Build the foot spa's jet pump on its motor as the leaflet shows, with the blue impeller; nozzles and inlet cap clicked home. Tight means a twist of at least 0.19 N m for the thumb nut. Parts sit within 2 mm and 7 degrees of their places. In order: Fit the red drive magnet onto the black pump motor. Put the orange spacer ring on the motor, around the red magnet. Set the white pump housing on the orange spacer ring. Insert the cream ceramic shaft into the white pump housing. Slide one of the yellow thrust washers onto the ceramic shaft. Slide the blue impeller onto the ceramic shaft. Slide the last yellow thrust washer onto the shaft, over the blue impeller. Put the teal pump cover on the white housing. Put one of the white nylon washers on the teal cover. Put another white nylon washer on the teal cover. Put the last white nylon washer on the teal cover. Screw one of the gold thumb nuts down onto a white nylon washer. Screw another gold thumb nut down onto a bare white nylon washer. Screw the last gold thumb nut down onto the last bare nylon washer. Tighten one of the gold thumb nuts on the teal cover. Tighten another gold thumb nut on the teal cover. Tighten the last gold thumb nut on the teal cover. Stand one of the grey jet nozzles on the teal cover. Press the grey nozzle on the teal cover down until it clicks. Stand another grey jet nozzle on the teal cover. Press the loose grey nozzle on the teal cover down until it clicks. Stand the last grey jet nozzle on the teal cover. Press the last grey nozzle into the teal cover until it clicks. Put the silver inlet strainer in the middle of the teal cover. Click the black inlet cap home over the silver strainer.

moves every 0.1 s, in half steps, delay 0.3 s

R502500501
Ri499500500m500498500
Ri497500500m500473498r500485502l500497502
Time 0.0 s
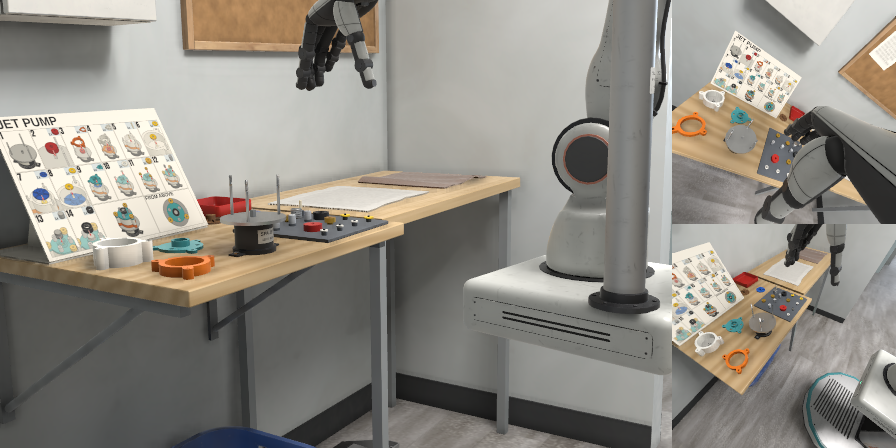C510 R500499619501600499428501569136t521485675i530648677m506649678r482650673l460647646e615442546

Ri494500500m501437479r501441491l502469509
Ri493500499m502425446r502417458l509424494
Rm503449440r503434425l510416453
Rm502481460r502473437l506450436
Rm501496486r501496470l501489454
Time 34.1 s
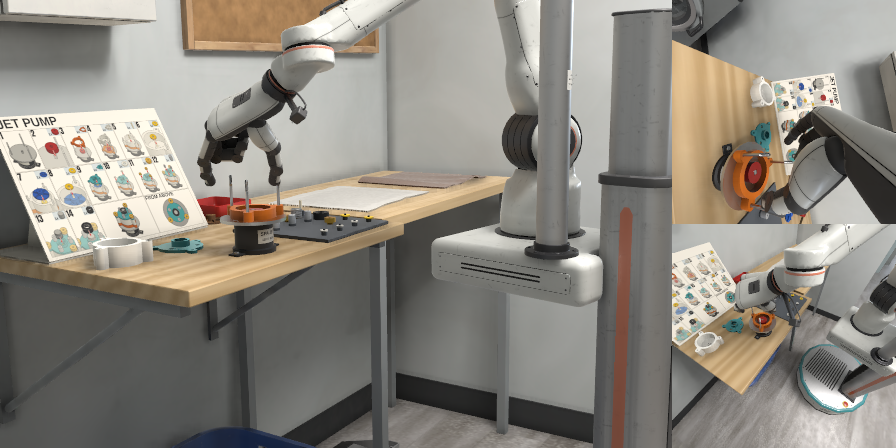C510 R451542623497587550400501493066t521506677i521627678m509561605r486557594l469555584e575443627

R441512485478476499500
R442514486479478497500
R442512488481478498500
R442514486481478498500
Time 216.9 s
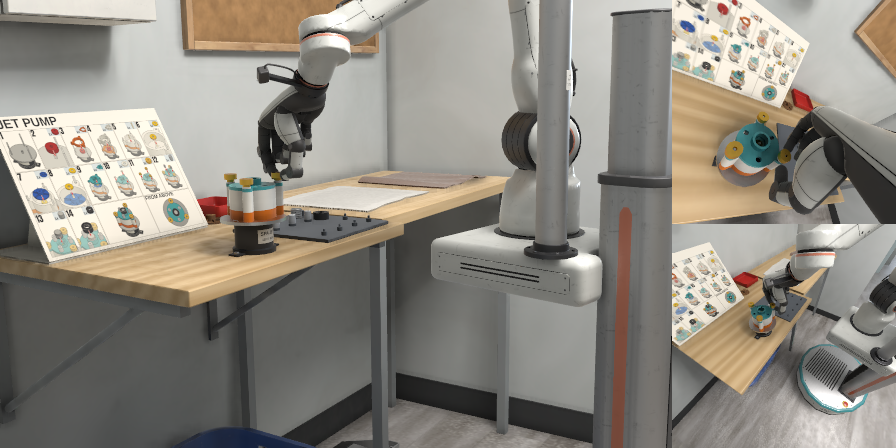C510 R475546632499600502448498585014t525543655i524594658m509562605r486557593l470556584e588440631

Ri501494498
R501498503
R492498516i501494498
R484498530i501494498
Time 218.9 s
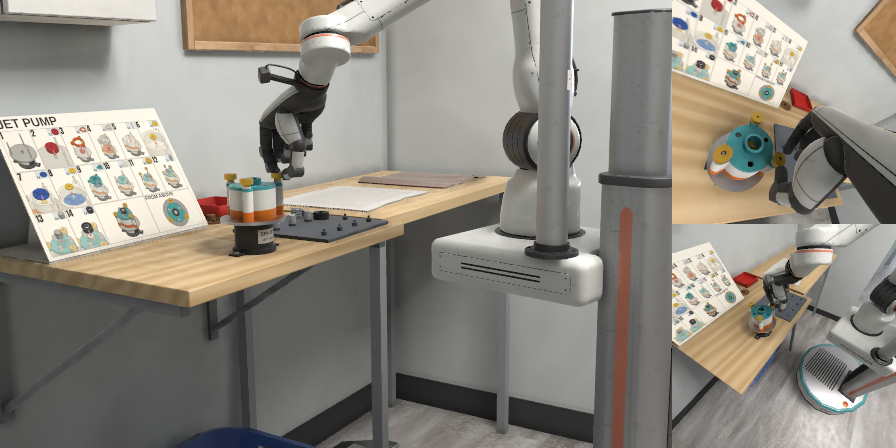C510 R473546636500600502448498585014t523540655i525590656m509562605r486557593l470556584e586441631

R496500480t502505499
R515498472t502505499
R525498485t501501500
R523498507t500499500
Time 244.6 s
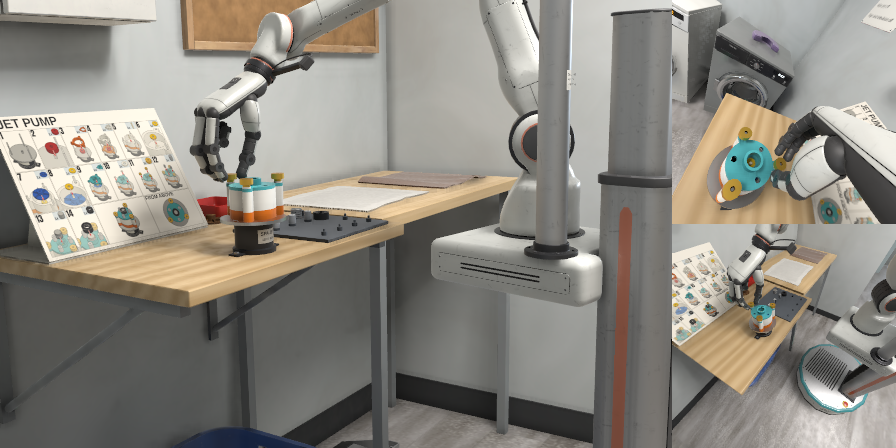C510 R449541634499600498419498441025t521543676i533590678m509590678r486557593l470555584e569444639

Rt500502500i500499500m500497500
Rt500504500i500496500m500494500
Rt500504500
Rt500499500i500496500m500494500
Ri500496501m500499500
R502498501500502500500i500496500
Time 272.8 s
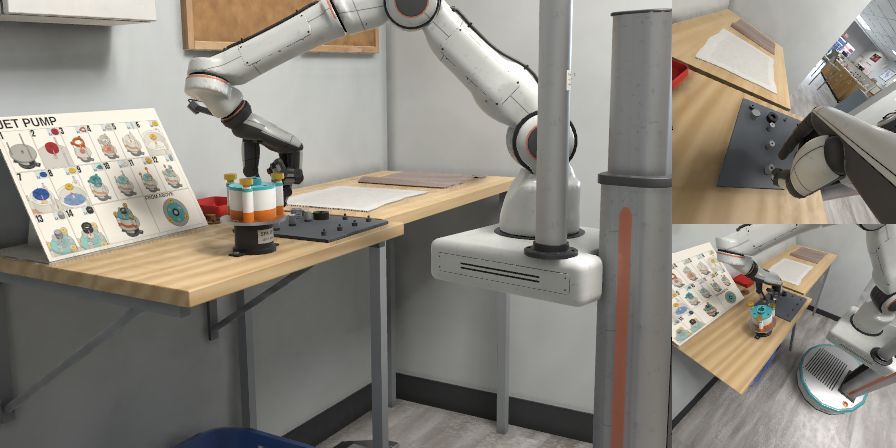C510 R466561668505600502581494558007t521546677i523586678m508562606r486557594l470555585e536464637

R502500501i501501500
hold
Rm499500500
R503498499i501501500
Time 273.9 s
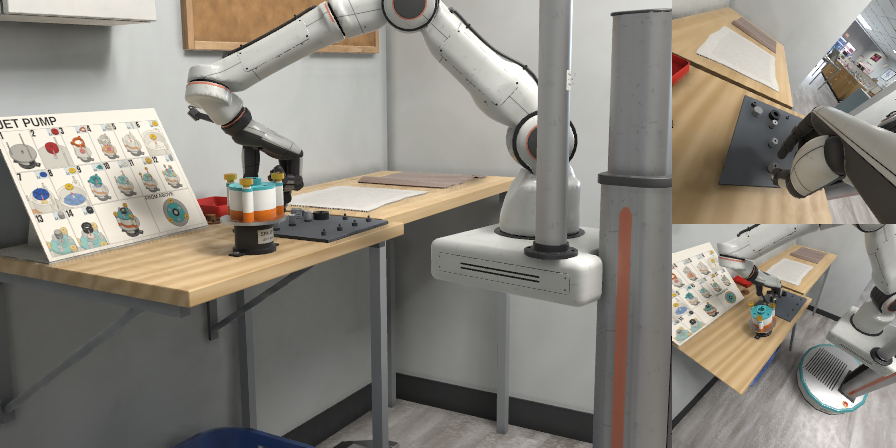C510 R466564668505600502581495558007t521546677i525586678m506562606r486557594l470555585e535465637

R504520500i501501500m498500500
hold
hold
Ri501502500m499499499
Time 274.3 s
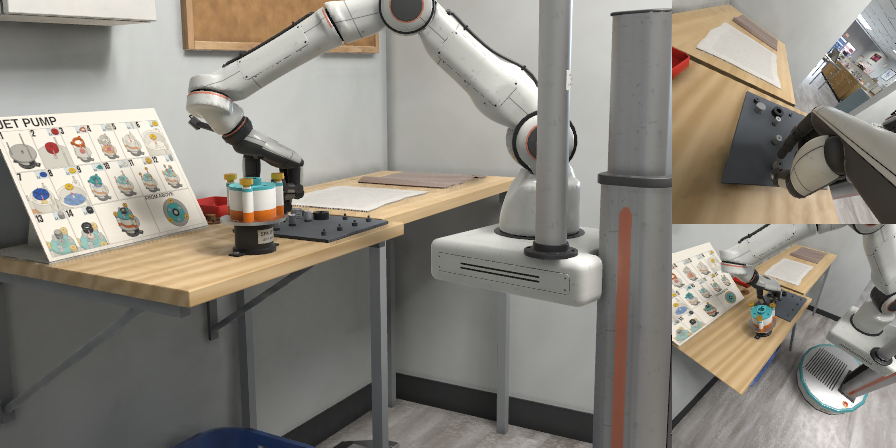C510 R466569668505600502581494558007t521546677i526587678m505562606r486557594l470555585e534466637

Rm498499499
Rt500503500i501501501m499499499
Rt500505500i501499501m499500500
Rt500505500i501498500m499500500
Rt500505500i501496500m498500500
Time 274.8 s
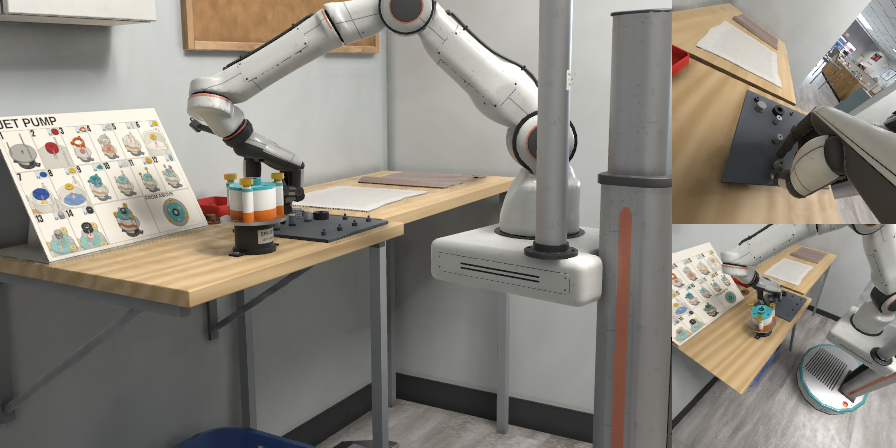C510 R466570668505600502581495558007t521546677i528586678m503562606r486557594l470555585e534466637

Rt500505500
Rt499500500i499500500m501500500
Rt500503498i497498498m502500498r500500499l501500499
R503500499i496498498m503500496r500500496l501501496
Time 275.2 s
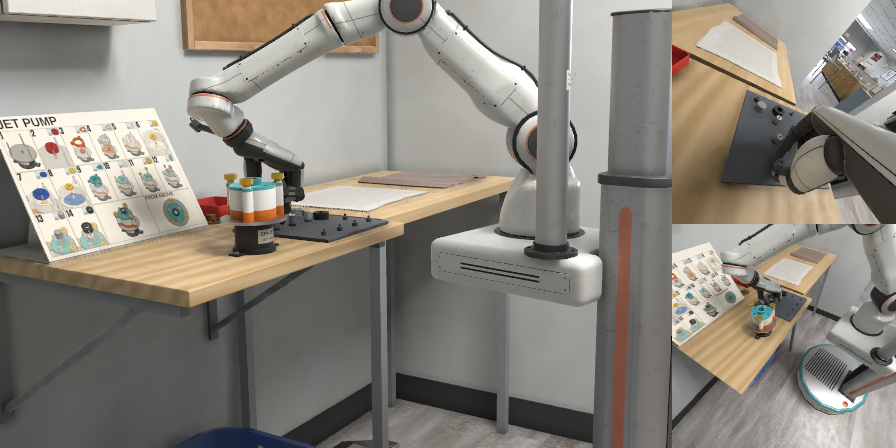C510 R466570668505600502581495558000t522552677i530584679m502562606r486557594l470555585e534466637

Rt501504499i497497499m503499495r500500496
Ri498497500m502500495r500500496l500500496
Ri498497500m502500496r500501497l500500497
Rt500503499r500501497
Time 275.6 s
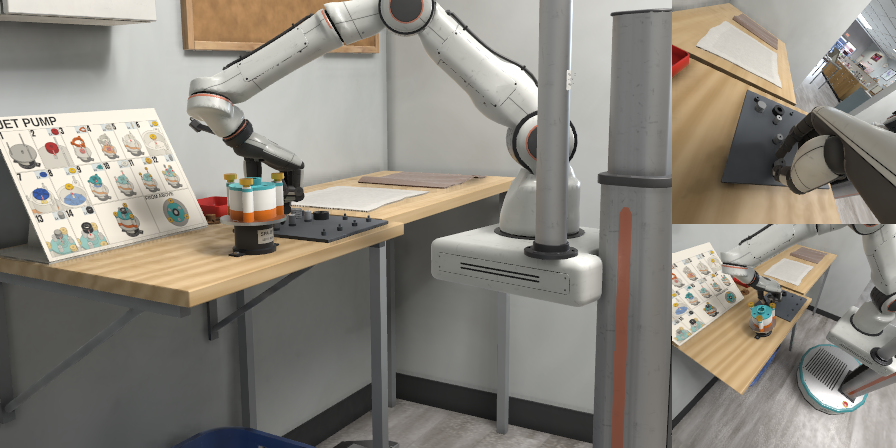C510 R466570668505600502581495558000t521552676i527584678m505562602r486557591l470556582e534466637

Rt499503499
Rm501501499r500501499
hold
Ri499496498
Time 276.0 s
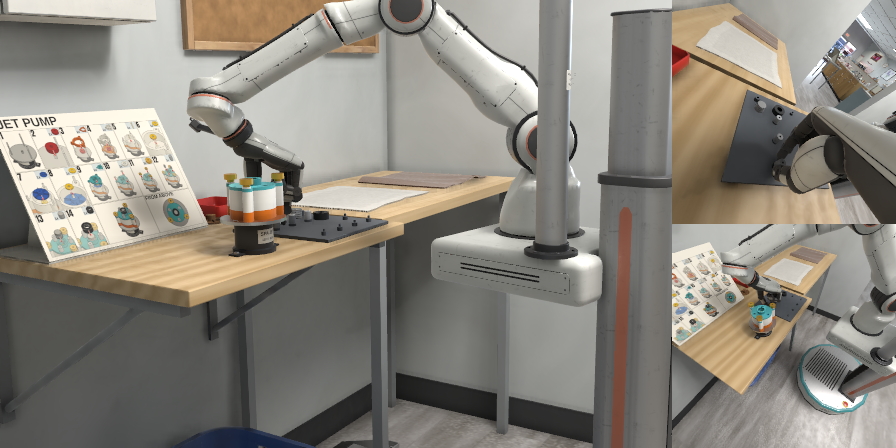C510 R466570668505600502581495558000t521552676i525585678m507562598r486558587l470556579e534466637

R502496501
R502484501
R502466501
R503438499
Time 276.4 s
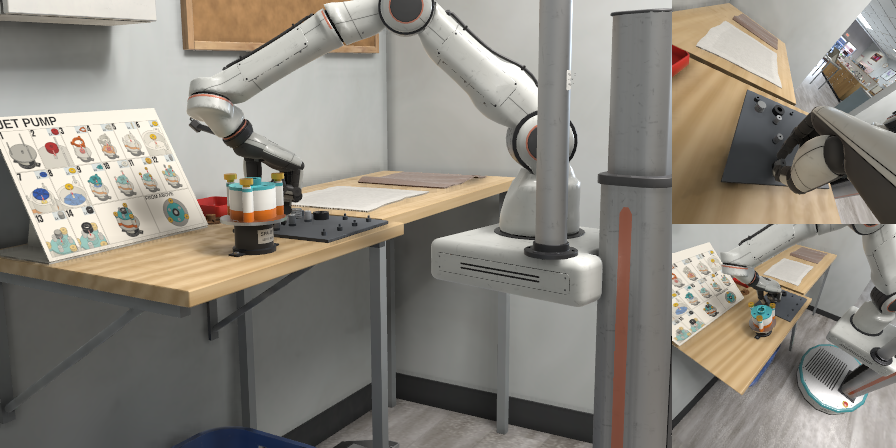C510 R466570668505600502581495558000t520552676i524584678m508563597r486558586l470556578e534466637

R503416495500498500500
R498404481500492500500
R491404463500484500500
R485422438500474500500
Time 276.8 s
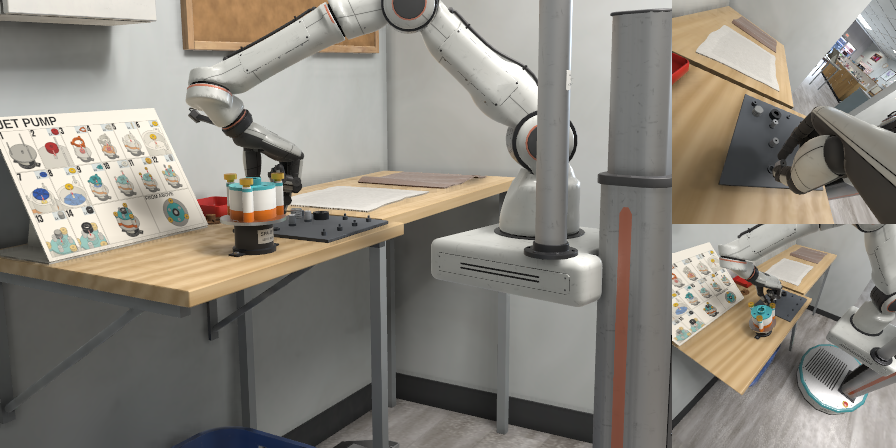C510 R466560668505600502581495558000t520552676i523584677m508563597r486558586l470556578e537463637

R479442417500466500500
R483456404503460499500
R494462400503458499500
R510462399500456500500
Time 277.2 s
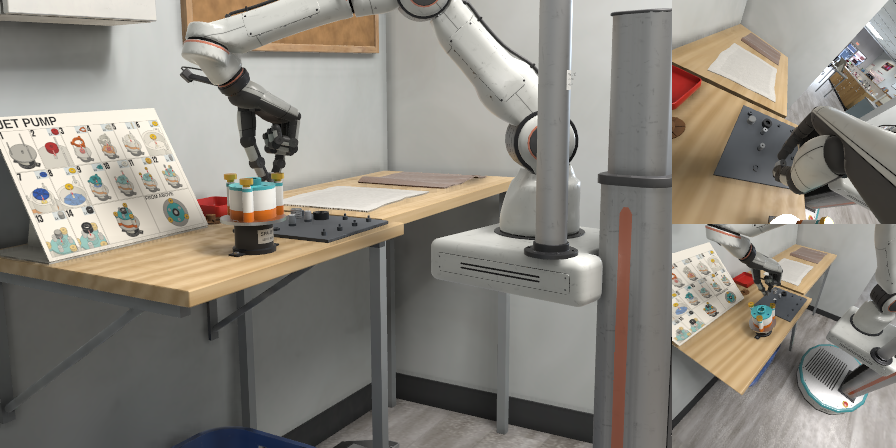C510 R463542657504600502571496570000t520552676i523584677m508563597r486558586l470556578e542458630

R522464402497456501500
R527484409499460502500
R529506419500466500500
R519526454498480499500
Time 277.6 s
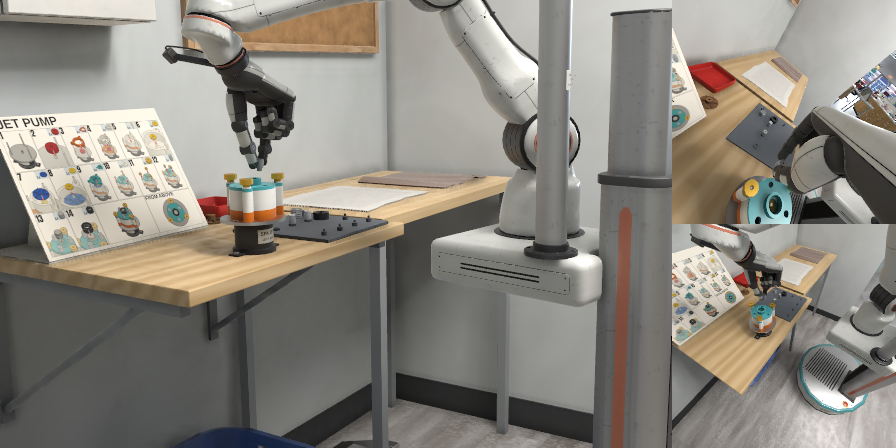C510 R462533636503600505545494589000t520552676i523584677m508563597r486558586l470556578e551453622

R507534486497494501500
R500524500
R501508503
hold
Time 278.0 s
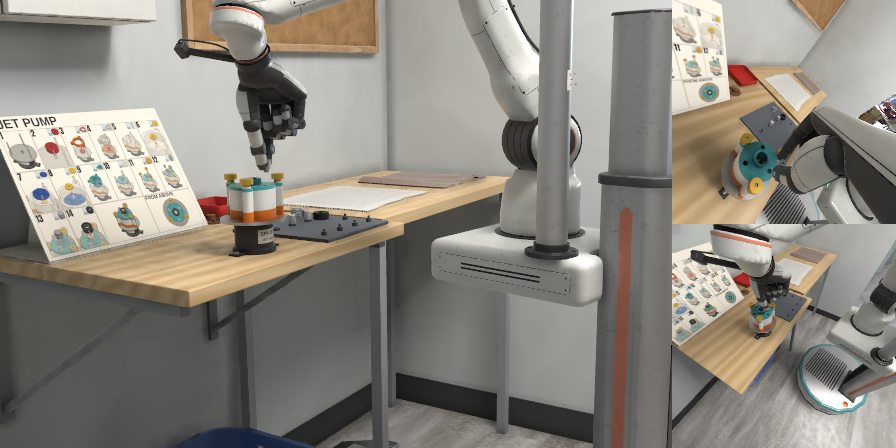C510 R467536622502600505525494597000t520552676i523584677m508563597r486558586l470556578e557451619

hold
R502498501
hold
hold
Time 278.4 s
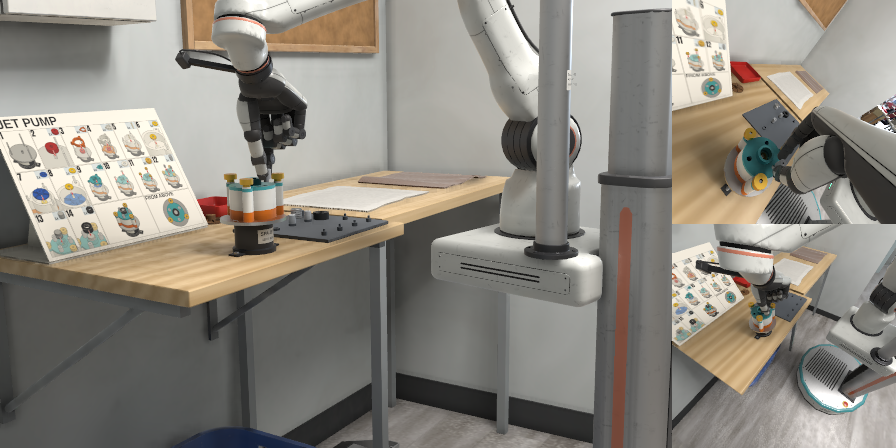C510 R467538622502600505525495597000t520552676i523584677m508563597r486558586l470556578e557451619

R500500500499500497500
R497502501501500494500
R496502503501500494500
R497502501501500494500
R499502502500500496500
R497504501500500496500
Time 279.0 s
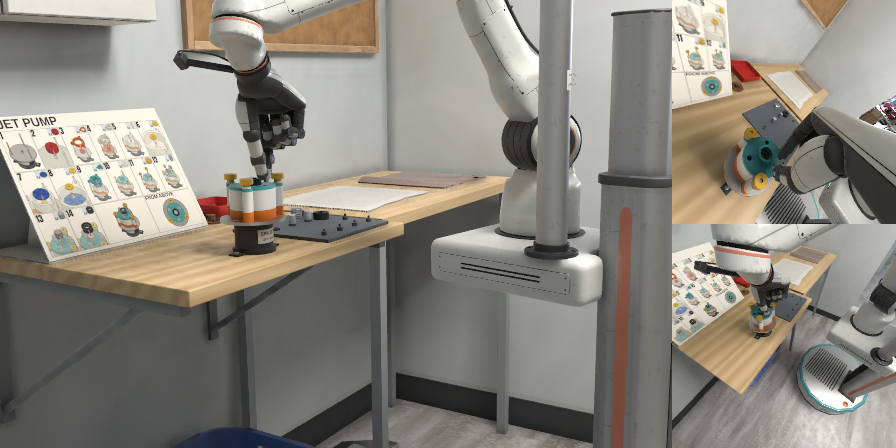C510 R466539622505600505525494597000t520552676i523584677m508563597r486558586l470556578e554452618

R499504502
R502506501
hold
hold
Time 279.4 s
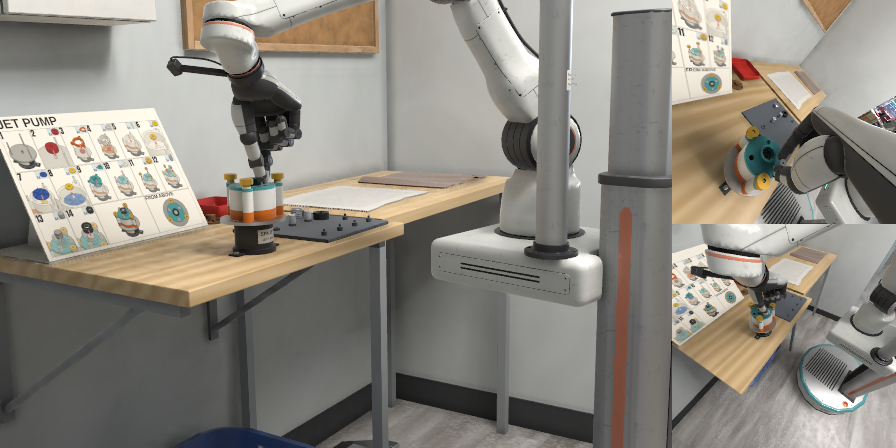C510 R465540622509599505525493597000t520552676i523584677m508563597r486558586l470556578e552454618

hold
Rt500502500i500499500
Rt500499500i500499500
Ri500501500
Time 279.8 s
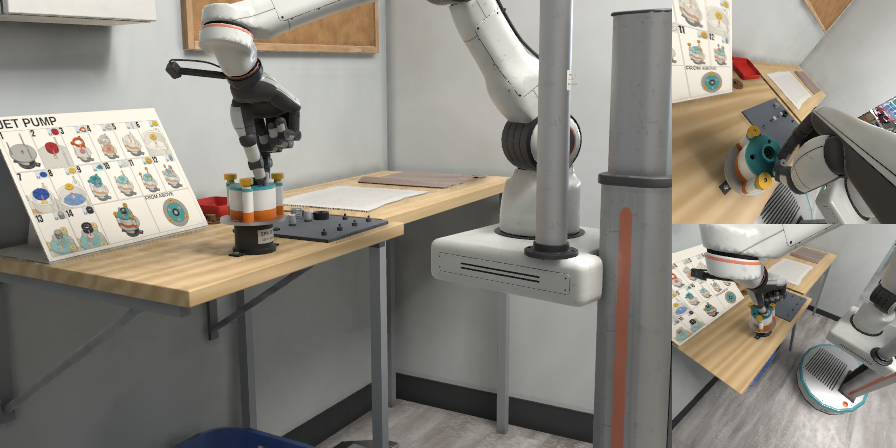C510 R466540622509600505525493597000t520552676i523584677m508563597r486558586l470556578e552454618

Rt500498500i500502500
Rt500498500
Ri499502500
Rt501496500m500500503r500500503l500500502
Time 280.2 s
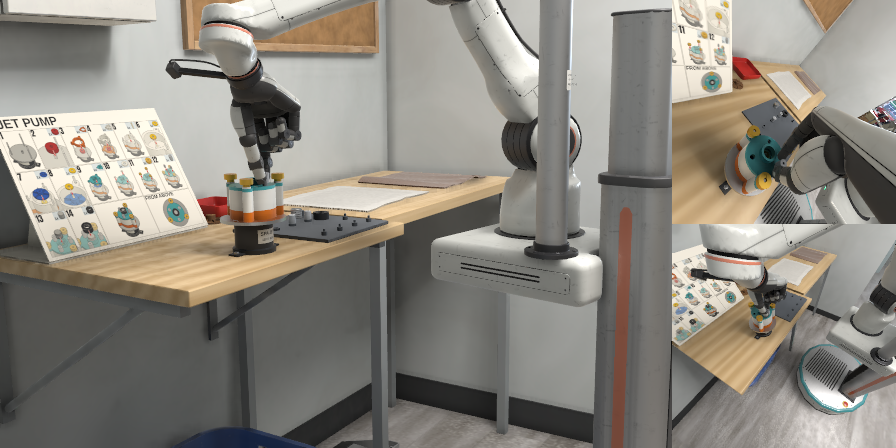C510 R466540622509600505525493597002t520551677i523585678m508563597r486558586l470556578e552454618

Rr500498504l501499503
Rm500500503r500498504l501499504
Rt501499500m500500503r500500503
Ri499500500m500500503r500500503l500500502
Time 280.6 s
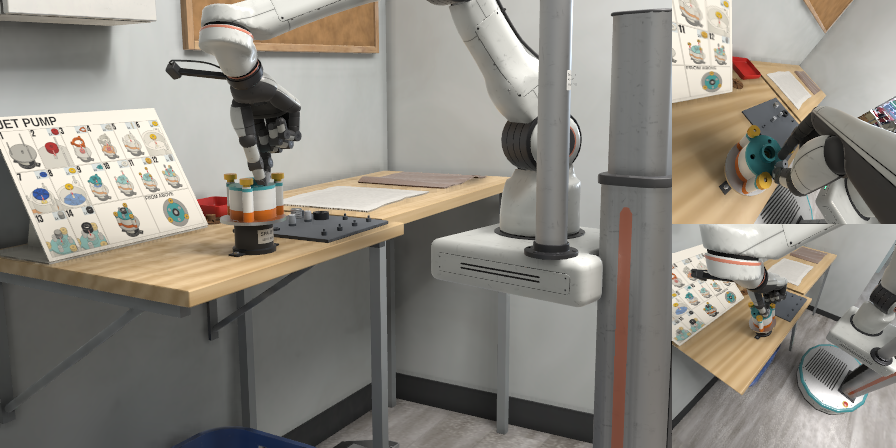C510 R466541622509600505525493597006t520547677i523587678m508563599r486558588l469556580e552454618

Rm500500503l500500502
R502492501m500500503
R502482501
R502476501i501500500m499500502
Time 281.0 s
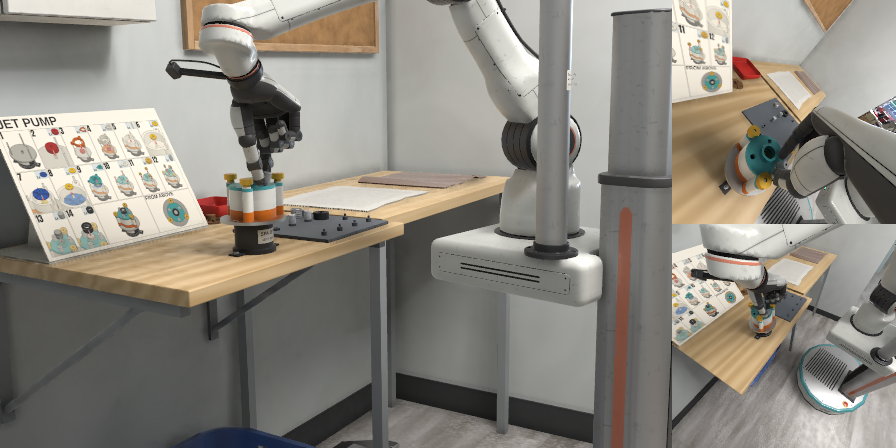C510 R466540622509600505525493597008t521546677i522587678m509562602r486557593l470555583e552454618

R502476501
R502482501
R502490501
hold
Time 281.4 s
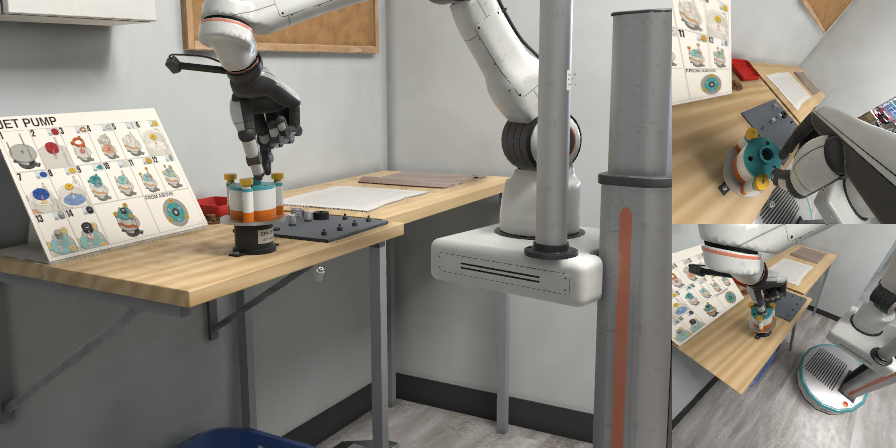C510 R466537622509600505525493597008t521546677i523587678m508562605r486557593l470555584e553453618

R502498501
hold
hold
hold
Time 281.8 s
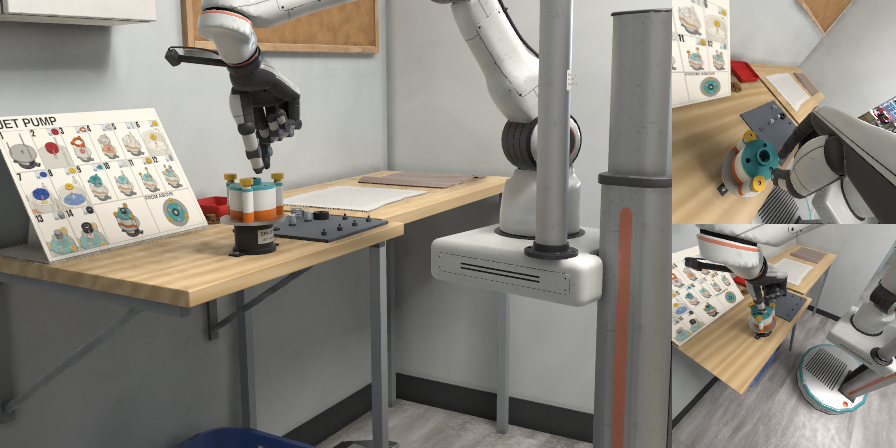C510 R465535622509600505525493597008t521546677i523587678m508562606r486557593l470555584e553453618

R504474502
R510452498m499500500
R533450482498504504500
R558466465498508504500
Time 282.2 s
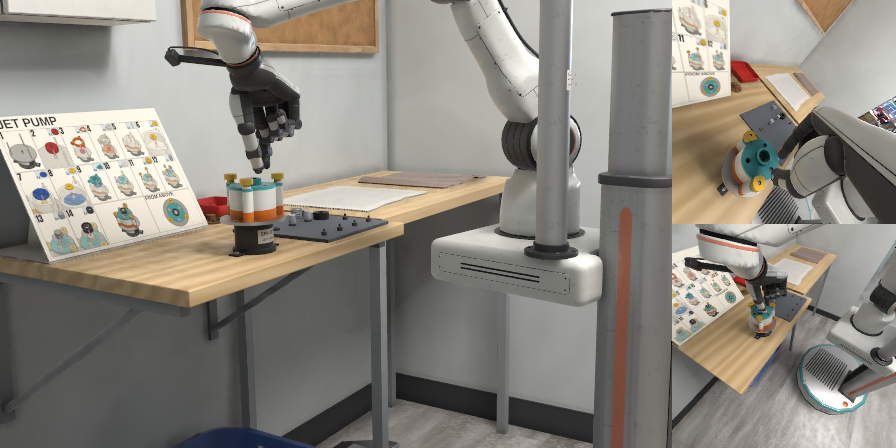C510 R466533622509599505525493597008t521546677i523587678m508562606r486557593l470555584e553453618

R578480455498510504500
R588494449498512504500i501500500
R592500446496512505500m499500500
R589502447496512503500
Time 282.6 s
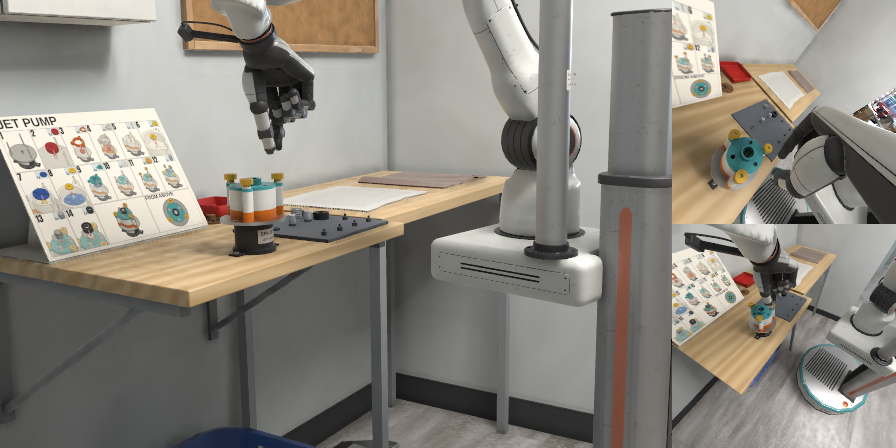C510 R476525616506600503530495595008t521546677i523587678m507562606r486557593l470555584e562448619

R588502449496512503500i501501500
R583502450496512503500i500501500
R570500460497510501500
R548500474498508499500m499499500
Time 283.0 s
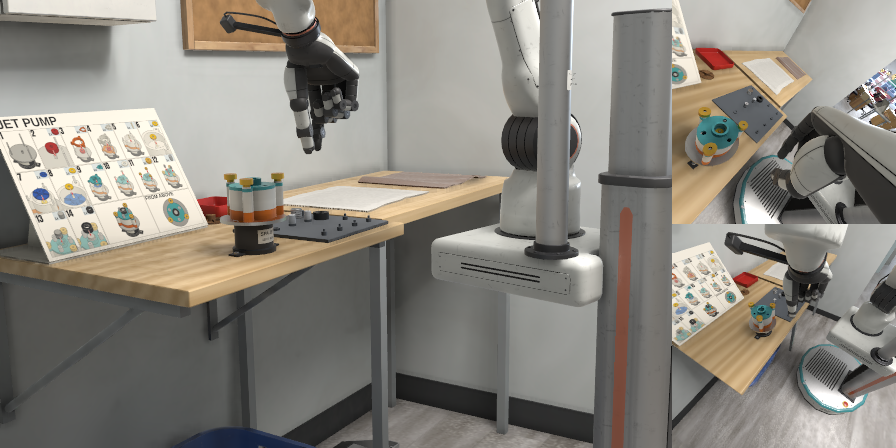C510 R495526604501600501538498592008t521546677i525587678m506562606r486557593l470555584e575444621

R524500487
R508500497i501500500
Rm499500499
hold
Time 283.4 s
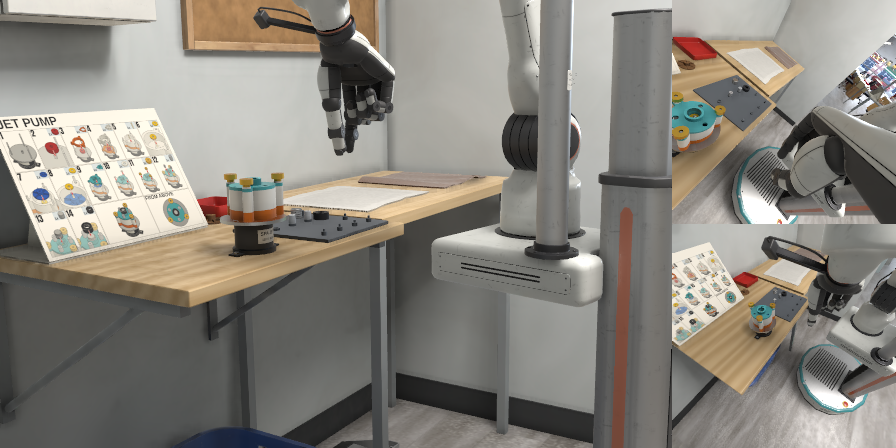C510 R505526597499600501543500590007t521546677i525587678m506562606r486557593l470555584e580442622

hold
Rm499500500
Rt500498501i502504502m497500500
Rt499485503i501518504
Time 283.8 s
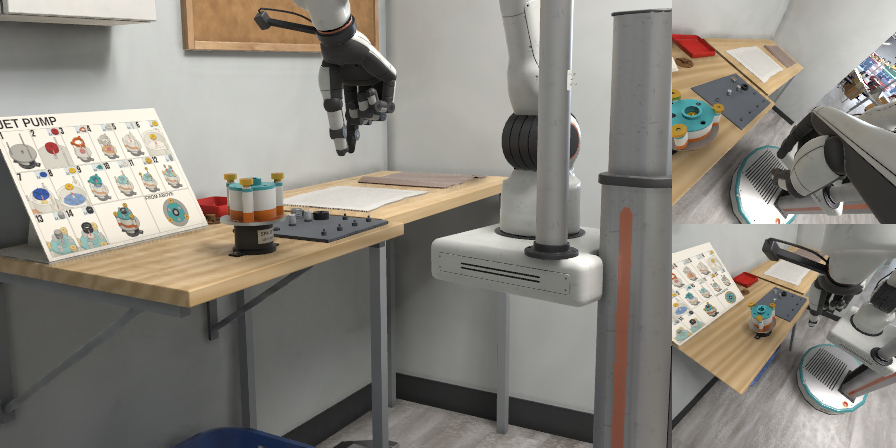C510 R506526597500600500543500590007t521546677i526587678m505562606r486557593l470555584e580442622

Rt499464503i499538503
Rt501455500i502546499m498499500
Rt501458496i503537496m499500500
Rt501474495i503522495
Ri496511497
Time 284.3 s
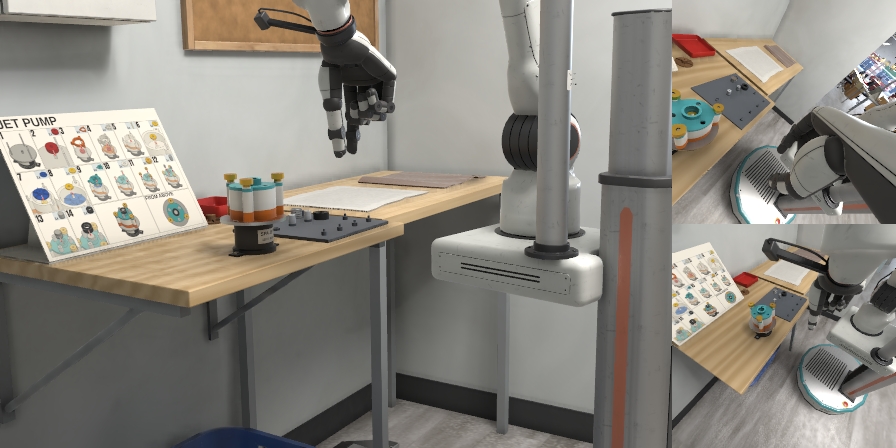C510 R506526597500600500543500590049t520519680i529617682m503562606r486557593l470555584e580442622

hold
Ri495501500
Rt500499500i497500500
Ri499499500
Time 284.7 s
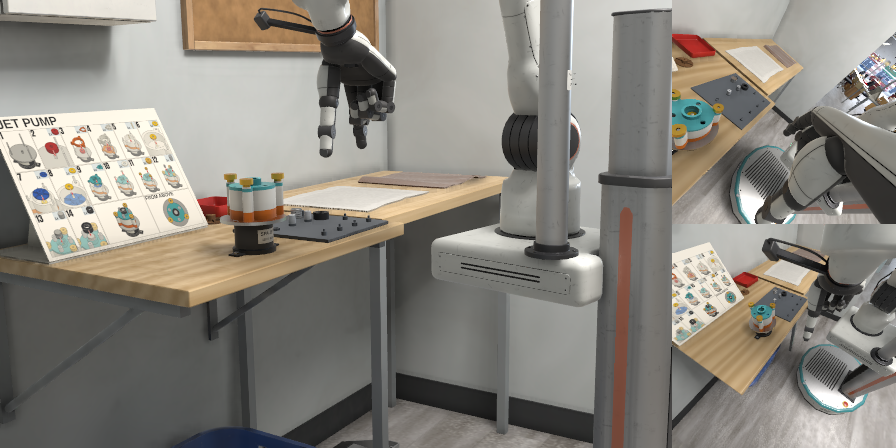C510 R506526597500600500543500590098t522485675i528648677m502562606r486557593l470555584e580442622

Ri499499500
Ri498500500
hold
hold
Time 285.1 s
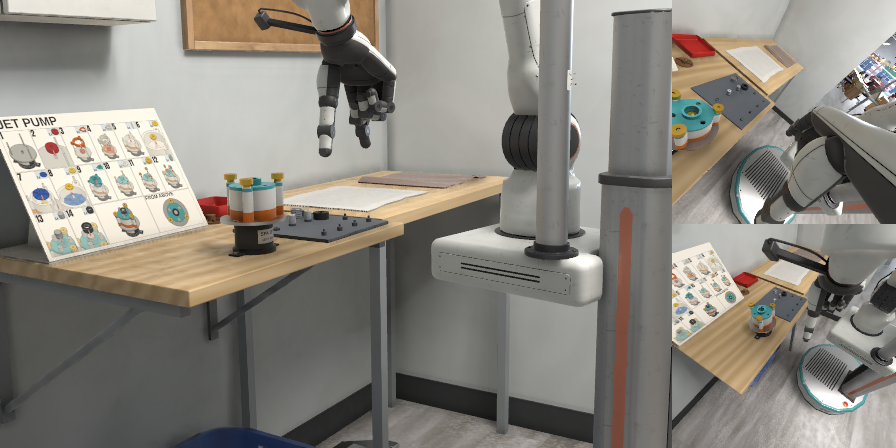C510 R506526597500600500543500590100t521484675i525648677m502562606r486557593l470555584e580442622

R504504502t500505501i499498500
R511526501t500511502i499493502
R518552500t500515501i499489502
R524576500t500513500i499485501
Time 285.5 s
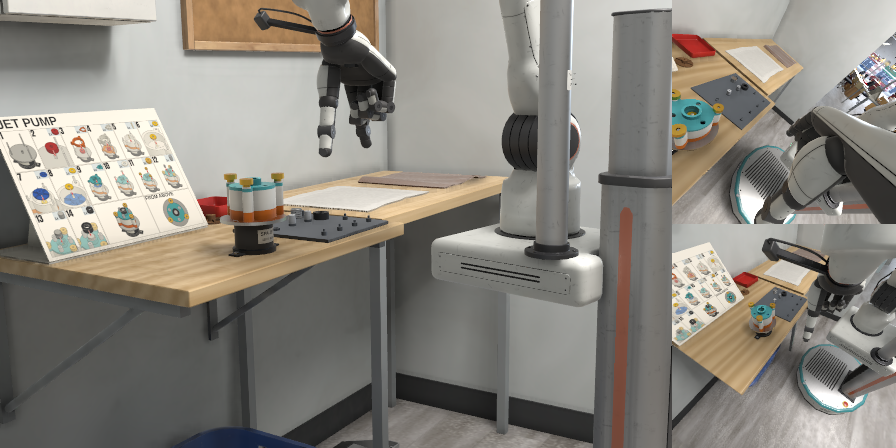C510 R506526597500600500543500590100t521484675i524649676m502562606r486557593l470555584e580442622

R530594501499502502500t500510499i499487500
R533602500t500511500i499489500
R534602498498502499500t500513500i499488500
R534602498t500514500i499487500
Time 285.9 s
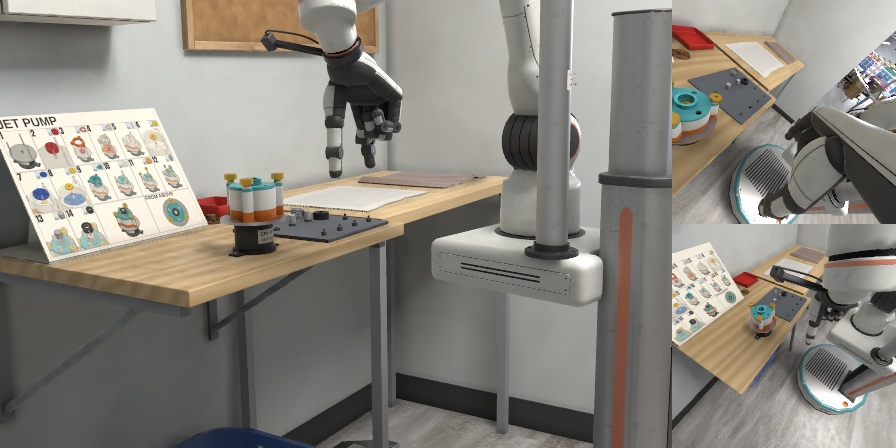C510 R510540597500600501544499590074t522502677i523633678m502562606r486557593l470555584e579443621

R533602500t500511496i499488500
R533600500t500509493i499487493
R531600499496502498500t500508486i499488489
R528602502t500507486i500488483
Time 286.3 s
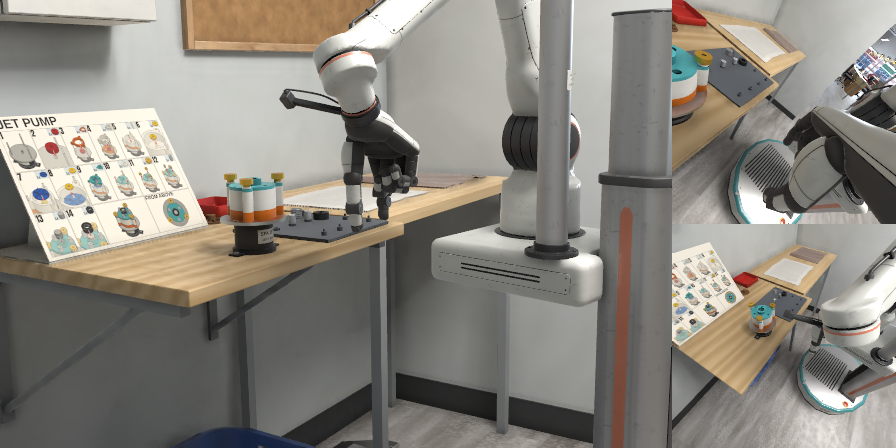C510 R517563596500600501545499589052t522518676i522620678m502562605r486557593l470555584e575444616

R525604503496500498500t500503492i501488485
R522604504497500496500t501506492i501488491
R520604505495500496500t502510495i501490497
R517604506495500496500t500502499i499499500m501501500
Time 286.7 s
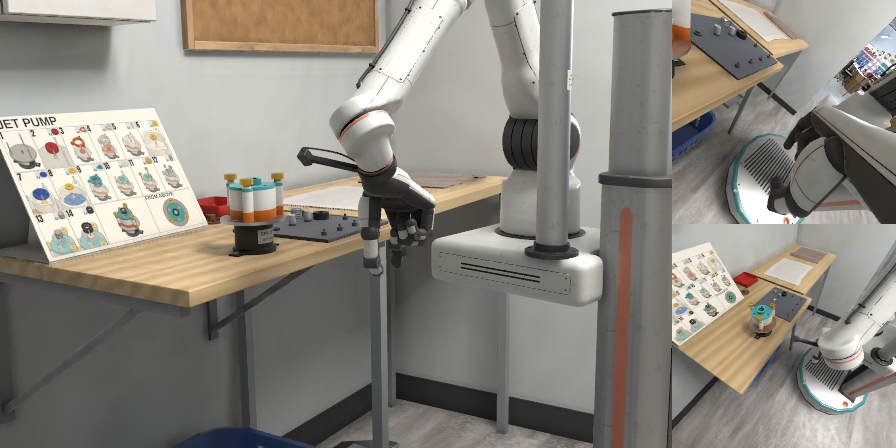C510 R524586596501600501546499589032t522530661i523604662m502562605r486557593l470555584e566449608

R514608507496500494500t500505500i500493498m501501498r499501497l500501497
R513608506494500493500t500498499i500497498m501501501r499501501l501500500
R513604506494500495500t501504498i501492498r500500502
R512606508495498496500t501506497i501492497m500501502r500500501l501500501
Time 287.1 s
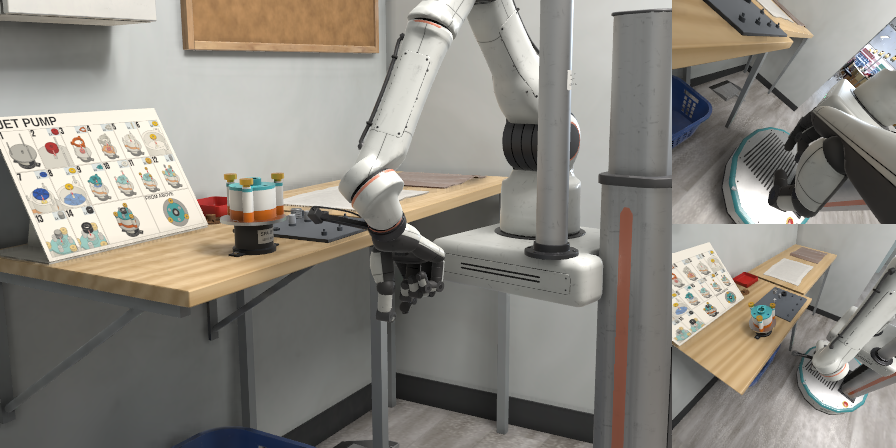C510 R528610597504600500547498588024t523535656i523600658m502561604r486557593l470555584e553460597

R512606508496498494500t502514495i503484494m500501497r500500496l500501497
R513604506494500493500t500501500i500495499m500502503r500500501l500500501
R512606508495500496500t500501500i500494498m500502502r501500500l500499500
R512604508495500496500t499493503i499500502m500502505r500500502l500499502
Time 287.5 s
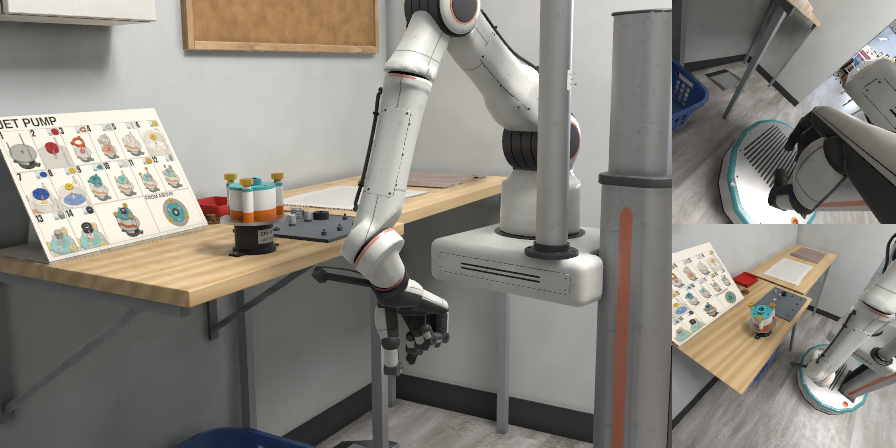C510 R531635598509600499546497589015t524542654i524596656m502560602r486557593l470556584e541477588

R513604506496500494500t500499500i500495499m500502503l501500500
R513604506495500496500t501508497i502488496m500502499r500501497l501501497
R510600507497500496500t500499500i500498499m500501502r500500501l501500500
R506596505
